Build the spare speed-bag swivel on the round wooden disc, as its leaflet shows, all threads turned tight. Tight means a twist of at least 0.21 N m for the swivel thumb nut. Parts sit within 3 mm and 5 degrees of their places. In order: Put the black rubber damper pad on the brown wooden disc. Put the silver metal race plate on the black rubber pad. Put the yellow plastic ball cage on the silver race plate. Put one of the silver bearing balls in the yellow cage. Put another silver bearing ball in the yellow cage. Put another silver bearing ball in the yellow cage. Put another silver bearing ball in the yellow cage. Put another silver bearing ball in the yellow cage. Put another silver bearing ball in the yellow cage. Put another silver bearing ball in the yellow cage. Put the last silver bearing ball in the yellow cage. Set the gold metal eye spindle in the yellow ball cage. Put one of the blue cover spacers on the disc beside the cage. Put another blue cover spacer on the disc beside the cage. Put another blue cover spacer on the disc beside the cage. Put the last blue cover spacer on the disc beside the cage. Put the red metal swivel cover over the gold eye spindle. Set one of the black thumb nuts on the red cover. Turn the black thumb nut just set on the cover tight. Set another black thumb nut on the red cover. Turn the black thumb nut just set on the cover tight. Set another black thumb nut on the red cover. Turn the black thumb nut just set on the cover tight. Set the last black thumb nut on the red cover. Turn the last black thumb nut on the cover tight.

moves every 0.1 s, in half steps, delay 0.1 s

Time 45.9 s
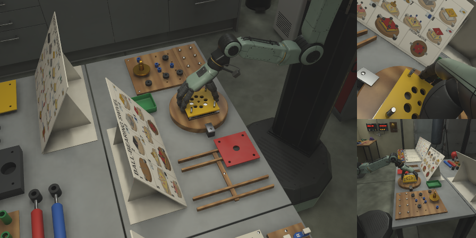C548 R515757500502600494404500471115t519486646i527631646m505628649r483629644e623720536

hold
Rt498518503i500486504m501491501r501493502
R500502500t500503501i500498501m500498500r500499500
Rt500499500i500501500m500501500r500501500
Rr500501499
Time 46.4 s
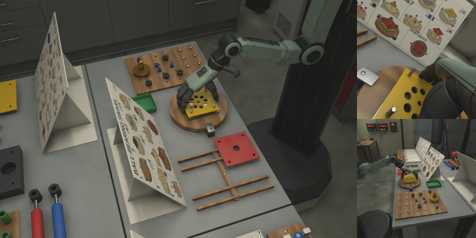C548 R515757501502600494404500472115t519484646i527632646m505629648r483630644e623720536

Rt500501500i500500499m500501499r500501499
Rt500501501i500500499m500501499r500501499
Rt500498500i500504497m500504497r500504498
Rt500493497i500507495m500507494r500507496
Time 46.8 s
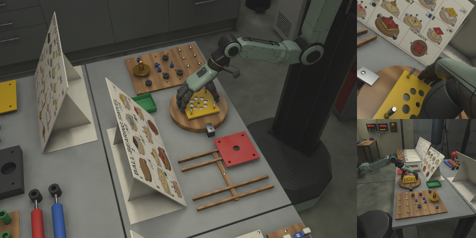C548 R515757501502600494404500472115t519483646i527632645m505631647r483631643e623720536

Rt500490495i500509494m500509493r500508494
Rt500492495i500505496m500506496
Rt500498498i500502499m500502500r500502498
Rt500502500i500498501m500498502r500499501
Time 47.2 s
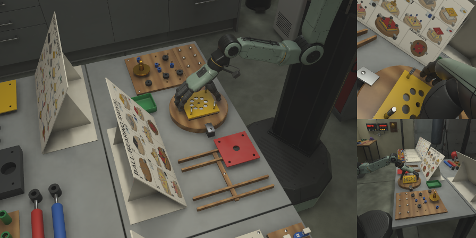C548 R515757501502600494404500472115t519474641i527640640m505640641r483639637e623720536

R500496500t500502500i500497502m500497502r501498502
R500482500i500497502m500497502r501498502
R500466500t500501500i500497502m500498501
R500448500
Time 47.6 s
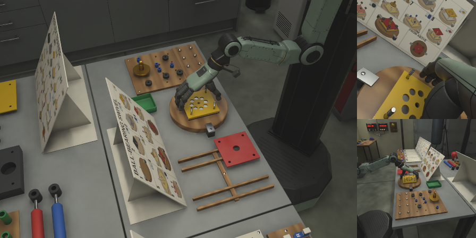C548 R515754501502600494404500472115t519476641i527637642m505637644r484638639e622720535

R500442500
R500452500
R500470500
R498486499
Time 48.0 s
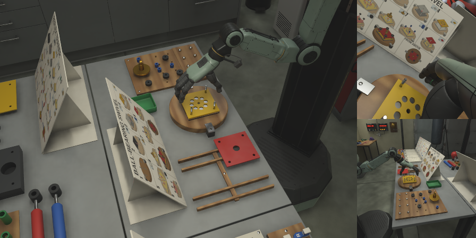C548 R515743501502600494404500472115t519477641i527636643m505636644r484637639e618720535

hold
R500500500
hold
hold
Rt500502501i498498502m500484502r499493501
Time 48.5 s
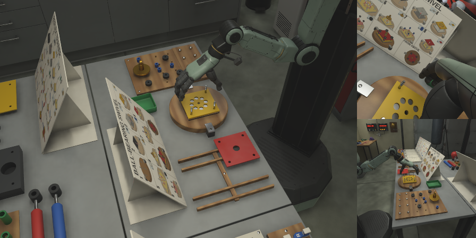C548 R515742501502600494404500472115t519477641i527636643m505636644r484637639e618720535

Rt500505504i495494504m500454494r499464502
Rt501508505i494491505m502427468r501422477
Rt500509505i494491504m502436452r503422449
Rm504464453r502452442
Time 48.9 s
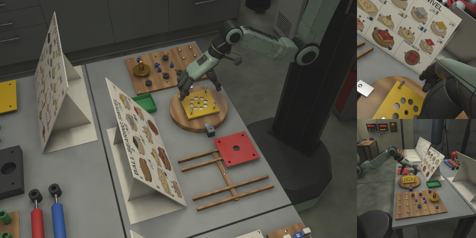C548 R515743501502600494404500472100t520482646i522630647m504573626r485576631e618720535

Ri499497501m502489475
Rm500498491r501499486
Rm500500498r501500495
R499500502t500507501i500497501
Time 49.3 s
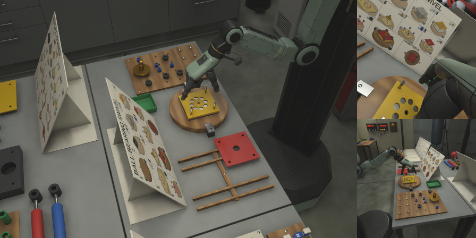C548 R515743501502600494404500472083t519487647i520625648m508553591r486548582e618720535

R502500507t500510501i500494502
R503500514t500512501i500491502
R505500521t500511500i500490501
R504500529t500511500i500489500
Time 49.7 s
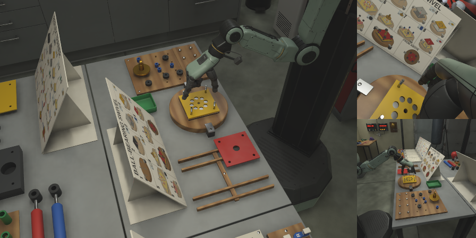C548 R515743503502600494404500472067t520499649i520617651m508553590r487548580e619720535

R504500538502500501500t500511499i500491499
R507500543t500510495i499491499
R508500546502500501500t501511488i500490496
R507500548t502511482i500490490
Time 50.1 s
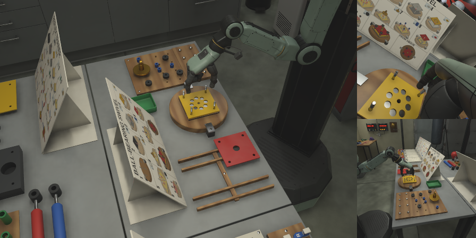C548 R516743511502600494404500472047t520513646i519605650m508553590r487548580e622720536

R507500548502500501500t501506487i501490485
R506500545t501506491i502491484
R505500547503500499500t501507497i502491491
R507500548t501510498i502491496
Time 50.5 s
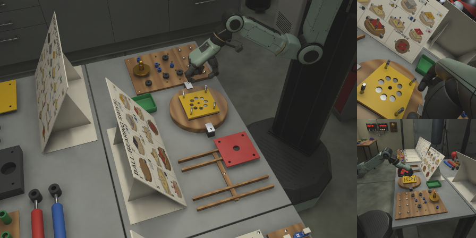C548 R518742522501600495404500471029t522523630i522590632m508553590r487548580e623720536

R507500548504500501500t500509499i501490499
R508500546i501494500
R508500546t500503500i501495500
R506500545503500499500t500499500i500497500
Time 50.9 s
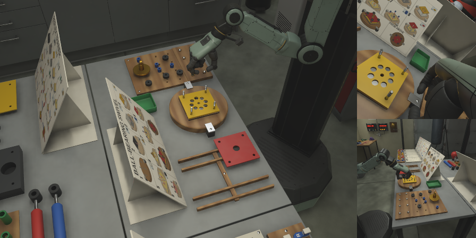C548 R520742533500600496404499471014t522533628i523580631m508553590r487548580e625720537

R505502547t500499500
R505504547502500501500t500502500
R506506545t501500500i500498500
R509510544503500499500t501503499i501495499m500500498r500500498
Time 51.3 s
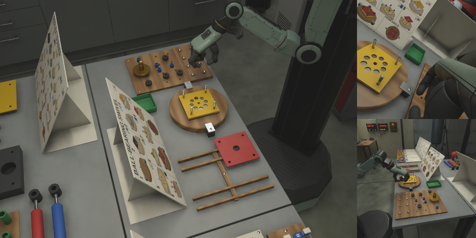C548 R521743544500600497404499471013t522534629i523578631m508553590r487548580e624720537

R507516543504500500500t500501500i500499500m500500499r499500500
R506522541t500502500i500501500r500500501
R505530536m500500501r500500501
R504536529502500501500
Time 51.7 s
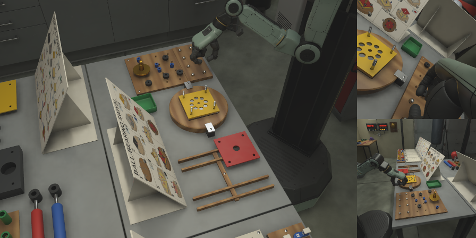C548 R522747553500600499404500471010t522535629i524576630m508553589r486548580e625720537

R502540518
R503540510
R502534505
R500528500
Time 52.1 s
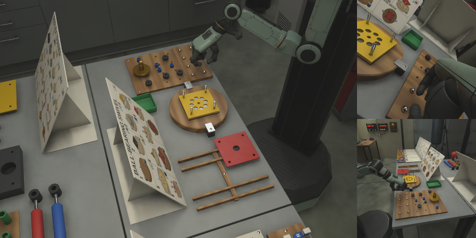C548 R523756557500600499404500471010t523536629i524577631m508553590r487548580e626720536

R501520498
R500512500
hold
hold
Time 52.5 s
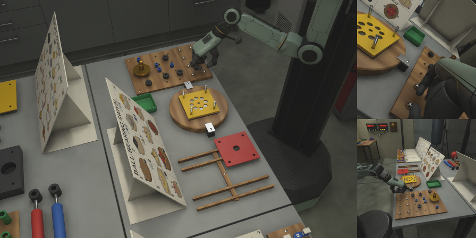C548 R523760557500600499404500471010t523536629i524577631m508553590r487548580e627720536

hold
R500512500
R500524500
R500528500
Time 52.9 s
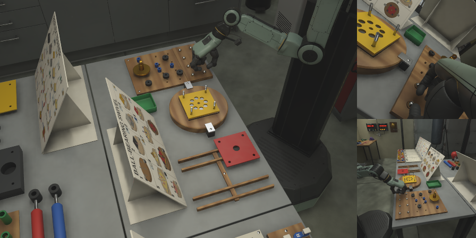C548 R523763557500600500404500471010t523536629i524577631m508553590r487548580e627720536

R502526501
R502514501
R500504500
hold
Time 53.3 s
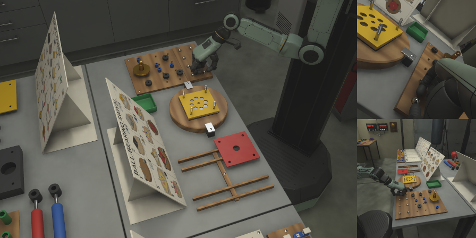C548 R523766557500600500404500471010t523536629i524577630m508553590r487548580e628720535

hold
Rt500502500i500498500
Rt500505500i501495500
hold
Ri501495500
Ri500495500
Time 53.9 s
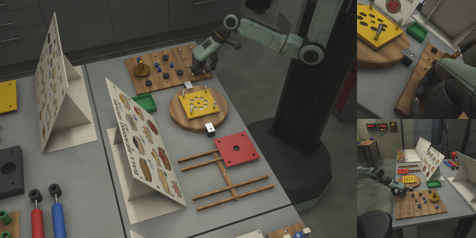C548 R523766557500600500404500471003t523540629i525572631m508553590r487548580e628720535

Ri500495500
Rt500498499i500499499
Rt500501498i500499498m500500498r500500498
Rt501504497i501497497m500500496r500500496
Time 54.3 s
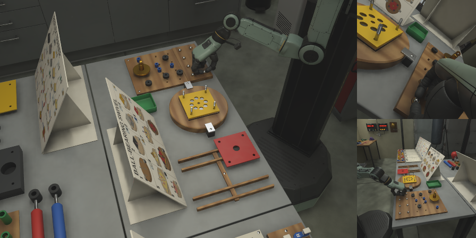C548 R523766557500600500404500471003t522539628i524570630m508553589r487548579e628720535

hold
R500496500t501505499i501495499m500500496r500500496
R500482500t500505499m500500496r500500497
R499464497500498500500m500500496r500500497
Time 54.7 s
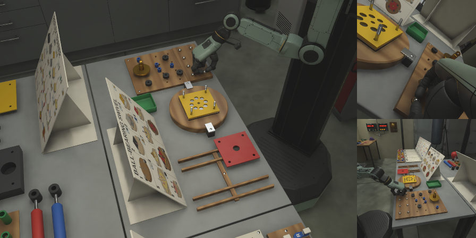C548 R523764557500600500404500471002t523540628i525569630m508553584r487549574e628720536

R496438488500496500500t500506498i501494498m500500496r500501497
R493422474500492500500m500500496r500501497
R484428449501484498500r500501497
R477446422501476498500m500500497r500501497
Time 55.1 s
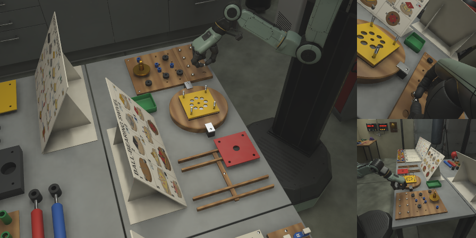C548 R521750551500600500407500464001t522540628i525569631m508553579r487550571e624720537

R472468407498472499500
R470486400498470499500m500501497r500501498
R469496398498468499500
R469500398498468499500
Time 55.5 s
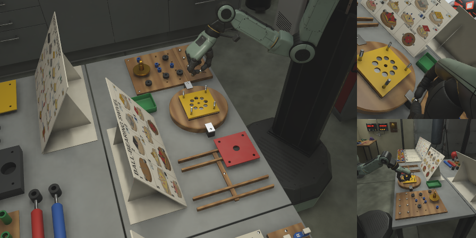C548 R514745529500600501417501444002t522540628i525569631m508554576r487551568e615720538

R469500398497468501500
R470502400497468501500
R472506407497470501500
R476516418497476501500
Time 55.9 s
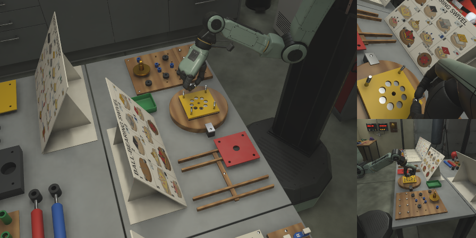C548 R508746508500600501433501426002t522540628i525569631m508554575r487551568e605718536

R484536447498484499500
R493552474498492499500
R499550491
R501542498
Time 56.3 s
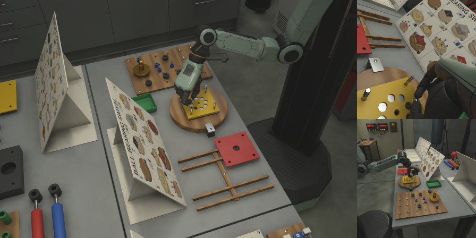C548 R505755500501600501438501421002t522540628i525569631m508554575r487551568e603718534

R500524500
hold
hold
hold
Rt500503499i500497499
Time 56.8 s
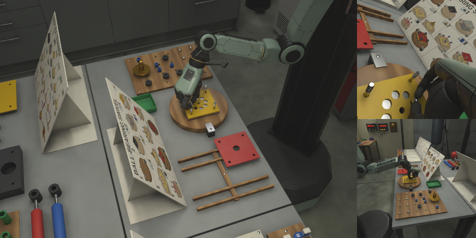C548 R505758500500600500438501421002t522540628i525569631m508554575r487551568e604718534

Rt501500500i500499500
Rt500499500i500501500
Rt500499500
Rt500498500i500502500
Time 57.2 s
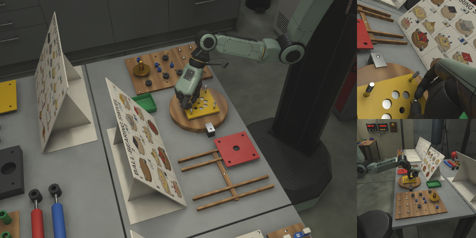C548 R505758500500600500438500421003t522539629i525569631m508554575r487551568e604718534

Rt500497500i500504500m500499503r500499502
Rt500494500i499508499m500499507r500499506
Rt500496500m500500508r500497508
Rt500499500i499504500m500500507r500498508
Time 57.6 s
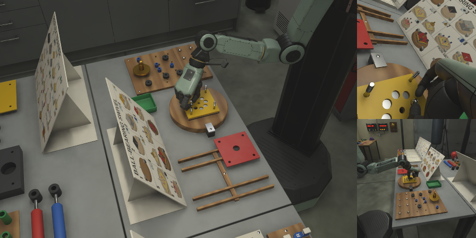C548 R505758500500600500438500421011t522534629i524576630m508553582r487549573e604718534

Rm500500507r500499506
R500488500
R500468500m500500504
R503450514500502500500r500500501
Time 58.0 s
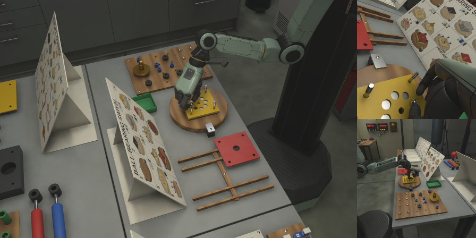C548 R505755500500600500438500421011t522535629i524577631m508553589r487548579e603718534

R506440534500508500500
R510450562498516499500
R516476586498520499500
R517496599501524498500
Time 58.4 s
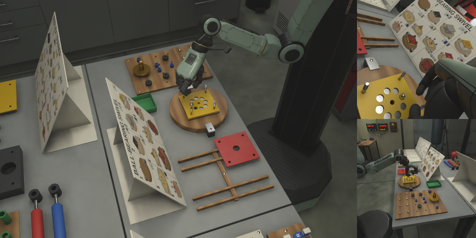C548 R508745513500600499430499428010t522535629i524577631m508553589r487548579e606718537

R518502603501526498500
R518502602503526499500
R518502603503524499500
R518502603501524498500
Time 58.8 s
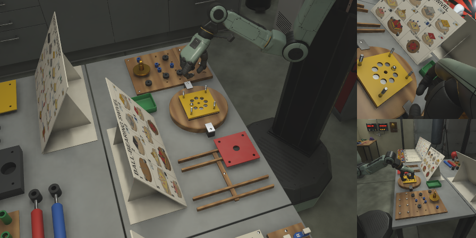C548 R512745536500600499418500443010t522535629i524577631m508553589r487548579e612719540

R518500603502526501500
R518504602502526501500
R518512602503524499500
R517528595503522499500
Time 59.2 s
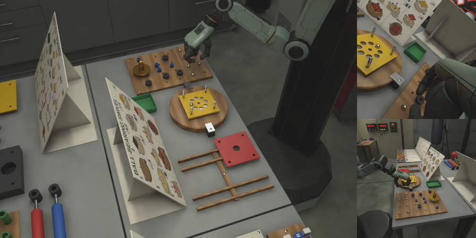C548 R516746558499600499408499460010t522535629i524577631m508553589r487548579e615720542

R515550583503520499500
R512562558503516499500
R506558528
R501540509
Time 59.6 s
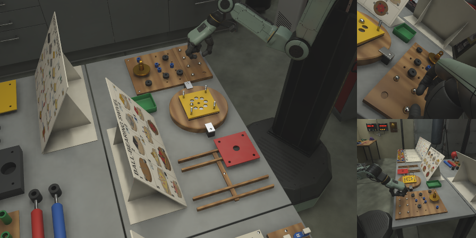C548 R518758571500600499405500470010t522535629i524577631m508553589r487548579e617720542

hold
R500504500
hold
hold
R500512500
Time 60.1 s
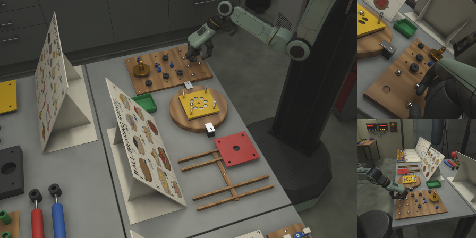C548 R518760572500600500405500470010t522535629i524577631m508553589r487548579e618720542

R500524500
R502528501498502499500
R500526500
R500516500
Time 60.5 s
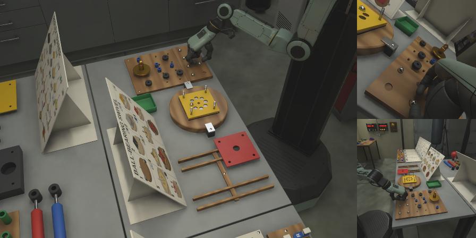C548 R518765572500600499404500471010t522535629i524577631m508553589r487548579e618720541

hold
hold
Rt500501500i500498500
Rt500505500i500495500
hold
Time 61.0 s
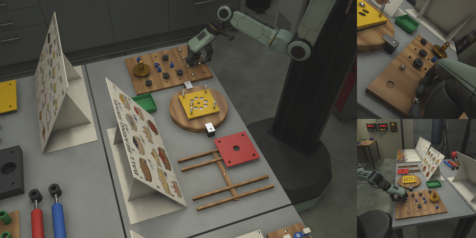C548 R518766572500600499404500471010t522536629i524576631m508553589r487548579e618720541

Ri501495500
Ri501495500
Rt500501500i501495500
Rt500497500i500499500
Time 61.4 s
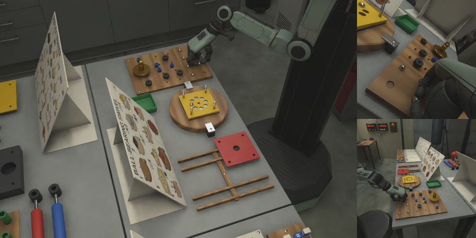C548 R518766572500600499404500471002t522540629i525570631m508553589r487548579e619720541

Rt500500499i500499499m500500499r500501499
Rt500503498i500497498m500500496r500500497
Ri501496497r500500496
R501498498m500500496
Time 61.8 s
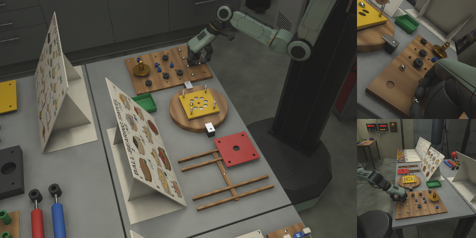C548 R518766572500600499404500471002t522540628i524569630m508553587r487548578e619720541

R501484498t501505498i501494498m500500496r500500497
R501466498m500500496r500500497
R498444493502500501500m500500496r500500497
R495426479504500501500t501506498m500500496r500501497
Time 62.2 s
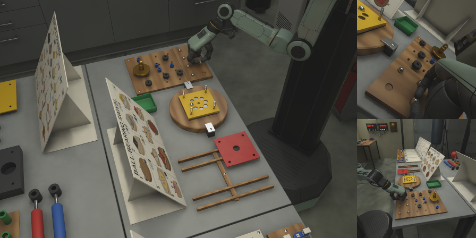C548 R519761571500600500404500471002t522539628i525568630m508553582r487548574e618720541

R491428451508500501500r500501497
R487442428512500503500m500500497r500501497
R486466415514498503500m500501497r500501497
R486484411516498504500
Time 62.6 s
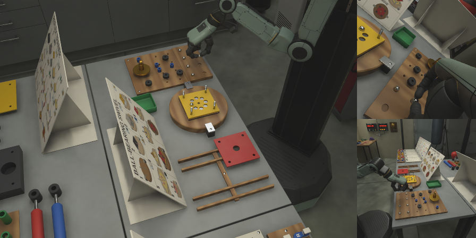C548 R516746560498600508404500471002t522540629i525568631m508553578r487549570e620720539

R486494411515500506500
R485498412513500505500m500500499r500502499
R485500412513500505500
R486502411515500506500
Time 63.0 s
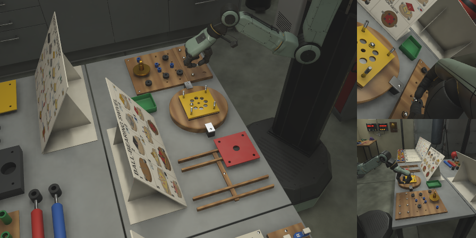C548 R512745540495598520404501471002t522540629i525568631m508554576r487551568e622720536

R484502408515498506500
R483500405515498506500
R484502408515500506500
R486510415513500505500
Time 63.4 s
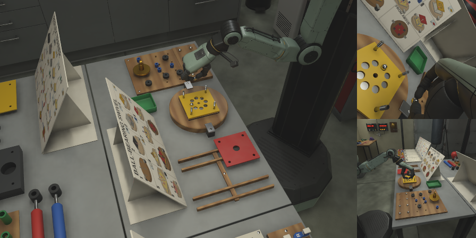C548 R509745520491594532404501471002t522540629i525568631m508554576r487552568e618720534

R488520427509498506500
R493538457506498502500
R498550484
R500546496
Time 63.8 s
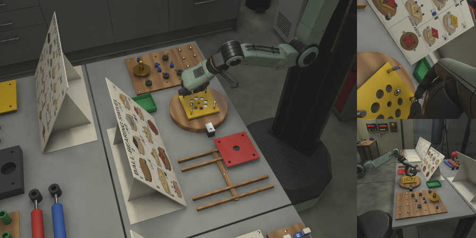C548 R506752507489591539404501471002t522540629i525568631m508554576r487552568e616720532

R500534500499500502500
R499518502
hold
hold
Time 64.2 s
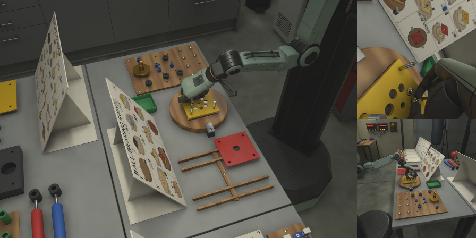C548 R506758507488591539404500471002t522540629i525568631m508554576r487552568e617720532

Rt500505498
Rt500502499i500498499
Rt500499500i500501500
hold
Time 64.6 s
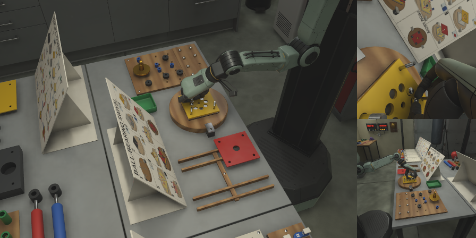C548 R506758507488591539404500471002t522539629i524568631m508554576r487552568e617720532

Rt500499500i500501500
Rt500496500i499506500m500499506r500498505
Rt500495500i499508500m500499507r500499506
Rt500496500m500500507r500499506
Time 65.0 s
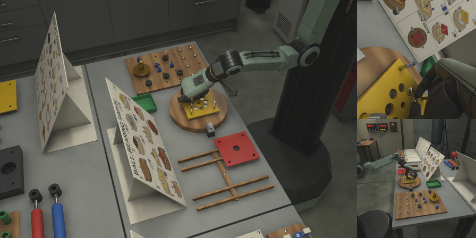C548 R506758507488591539404500471008t522536628i524573631m508553580r487550571e617720532

Rt500499500m500500507r500499506
Rm500500507r500498505
Rt500501500r500498505
R500486500
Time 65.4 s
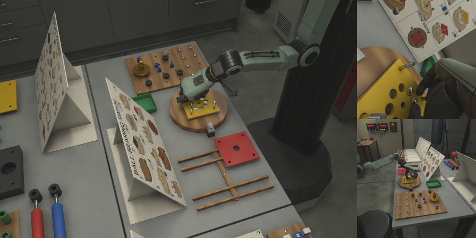C548 R506758507488591539404500471010t522535628i524577631m508553589r487549578e617720532

R500468500
R503450514498500499500
R505440536494500498500
R505454564491500496500
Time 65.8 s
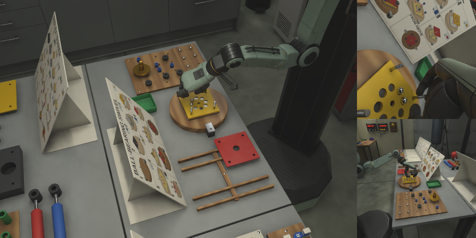C548 R507748511488592537404500471010t522535628i524577631m508553589r487548580e617720533

R506480588489500496500
R508496600487500495500
R509500598487500495500
R508500595487500495500
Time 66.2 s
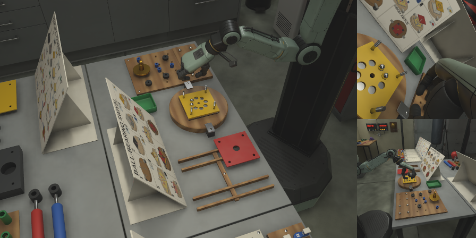C548 R509745531492596527404500470010t522535628i524577631m508553589r487548580e621720536

R508500595487502495500
R508498595489502496500
R508498595489500496500
R507500597487500495500
